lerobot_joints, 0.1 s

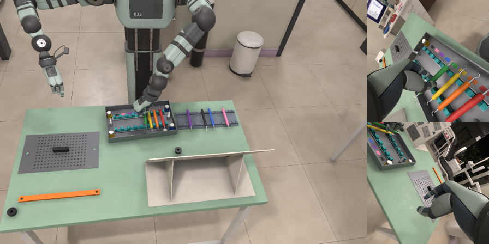R joints 158 102 25 120 60 11 -90, 414 -369 140, 0 0 -100, 94 33 0, 13, tips 12 21 104, 12 58 106, 5 37 62, -8 33 55. L joints 104 1 44 81 22 -20 -85, 486 -30 65, -2 24 -97, -9 97 24, 1, tips 13 -30 105, 14 -50 106, 6 -38 54, -8 -35 48. Torso joints 833. Base. Camera 1339 -84 1048, -62 17 -77, 14 98 11
{"right_j1.pos": 157.6, "right_j2.pos": 102.3, "right_j3.pos": 25.3, "right_j4.pos": 120.1, "right_j5.pos": 60.0, "right_j6.pos": 10.6, "right_j7.pos": -90.3, "right_grip.pos": 16, "right_thumb_x.pos": 12.4, "right_thumb_y.pos": 21.3, "right_thumb_z.pos": 104.4, "right_index_x.pos": 12.4, "right_index_y.pos": 57.8, "right_index_z.pos": 105.7, "right_middle_x.pos": 5.2, "right_middle_y.pos": 36.6, "right_middle_z.pos": 62.4, "right_ring_x.pos": -8.2, "right_ring_y.pos": 33.5, "right_ring_z.pos": 55.4, "left_j1.pos": 103.7, "left_j2.pos": 1.2, "left_j3.pos": 44.3, "left_j4.pos": 80.5, "left_j5.pos": 22.1, "left_j6.pos": -19.8, "left_j7.pos": -84.5, "left_grip.pos": 1, "left_thumb_x.pos": 12.6, "left_thumb_y.pos": -30.5, "left_thumb_z.pos": 104.9, "left_index_x.pos": 13.9, "left_index_y.pos": -50.1, "left_index_z.pos": 105.9, "left_middle_x.pos": 5.7, "left_middle_y.pos": -37.6, "left_middle_z.pos": 53.9, "left_ring_x.pos": -8.1, "left_ring_y.pos": -35.0, "left_ring_z.pos": 48.2, "t1.pos": 833.5, "forward.pos": 0.0, "left.pos": 0.0, "turn_left.pos": 0.0}

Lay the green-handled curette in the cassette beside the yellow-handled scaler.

{"right_j1.pos": 157.6, "right_j2.pos": 102.3, "right_j3.pos": 25.3, "right_j4.pos": 120.3, "right_j5.pos": 60.0, "right_j6.pos": 10.6, "right_j7.pos": -90.2, "right_grip.pos": 16, "right_thumb_x.pos": 12.3, "right_thumb_y.pos": 21.4, "right_thumb_z.pos": 104.4, "right_index_x.pos": 12.6, "right_index_y.pos": 57.7, "right_index_z.pos": 105.8, "right_middle_x.pos": 5.1, "right_middle_y.pos": 36.7, "right_middle_z.pos": 62.6, "right_ring_x.pos": -8.1, "right_ring_y.pos": 33.5, "right_ring_z.pos": 54.7, "left_j1.pos": 101.5, "left_j2.pos": 0.0, "left_j3.pos": 43.6, "left_j4.pos": 79.1, "left_j5.pos": 21.2, "left_j6.pos": -18.6, "left_j7.pos": -84.7, "left_grip.pos": 0, "left_thumb_x.pos": 13.5, "left_thumb_y.pos": -38.9, "left_thumb_z.pos": 102.5, "left_index_x.pos": 14.9, "left_index_y.pos": -41.5, "left_index_z.pos": 103.3, "left_middle_x.pos": 5.7, "left_middle_y.pos": -37.6, "left_middle_z.pos": 53.8, "left_ring_x.pos": -8.0, "left_ring_y.pos": -35.1, "left_ring_z.pos": 48.1, "t1.pos": 833.5, "forward.pos": 0.0, "left.pos": 0.0, "turn_left.pos": 0.0}
